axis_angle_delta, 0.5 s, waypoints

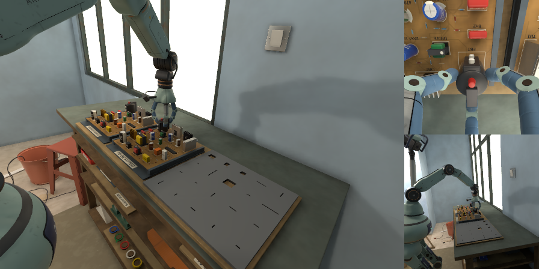R 548 235 877, -1 0 -100, 51 86 0, 42, tips 0 -29 146, 26 14 146, -25 15 146. Base. Camera 64 -404 1197, 69 59 -42, 68 -73 9

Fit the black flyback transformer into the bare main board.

position: 0.0 0.0 -0.1; rotation: -0.16 -0.63 0.76 0.7; gripper: 10.4; thumb: 0.0 -3.6 0.0; index: 3.1 1.8 0.0; middle: -3.1 1.7 0.0
base: -0.1 0.0 0.0
